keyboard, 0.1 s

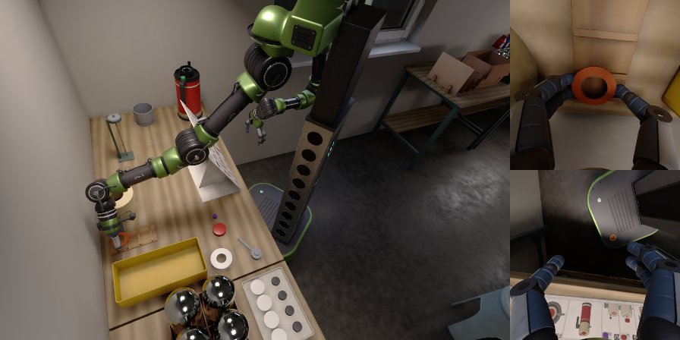R 99 968 1111, 0 100 0, 64 0 -77, 92, tips 0 -55 146, 12 54 147, -12 54 147. L -419 1019 504, 0 100 0, 40 0 -92, 57, tips 0 37 145, 12 -37 146, -12 -37 147. Base. Camera 1041, 8 74 67, 99 -11 0

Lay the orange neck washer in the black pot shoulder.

L> d1 r16 x15
